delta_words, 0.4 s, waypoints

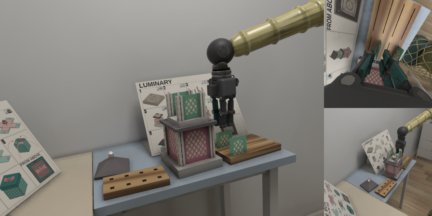R 190 218 746, 0 100 0, 36 0 -93, 20. Camera 335, -2 20 98, 99 10 0

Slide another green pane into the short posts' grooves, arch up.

R down 39 near 1 tipaway 0
